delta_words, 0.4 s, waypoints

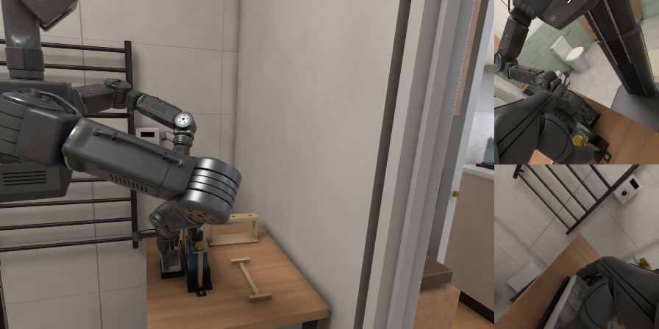R -215 481 831, 5 100 7, -30 -5 95, 81, tips 14 -14 102, 18 87 105, 4 86 106, -10 87 103, -23 81 89. L -227 299 1013, 0 100 0, 4 0 100, 36, tips 13 -15 104, 20 -64 105, 5 -63 105, -8 -34 55, -18 -33 50. Base. Camera 517, 1 23 97, 100 -4 0

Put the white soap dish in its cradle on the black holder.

R right 2 down 2 ccw 2 close 8t497515502i500485503m500487499r500498500l500500500 L right 0 open 1t500500501i500500500m500500500r500500500l500500499 B500500500
